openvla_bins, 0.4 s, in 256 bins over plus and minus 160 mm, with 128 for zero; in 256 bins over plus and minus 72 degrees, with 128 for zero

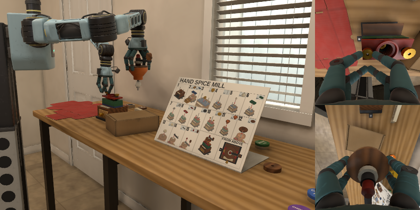R -90 -174 1288, -1 98 21, 75 -14 65, 76, tips 19 -45 131, 19 47 131, -19 47 131, -19 -45 131. L -292 -78 1544, -7 98 16, 65 17 -74, 18, tips 18 17 130, 19 -17 131, -19 -5 126, -19 7 127. Base. Camera 406, 1 -98 -21

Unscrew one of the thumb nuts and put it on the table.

128 128 128 128 128 128 140 128 128 128 128 128 128 128 128 128 128 128 127 140 128 126 129 41 109 9 128 128 128 128 128 128 128 128 128 128 128 128 128 128 128
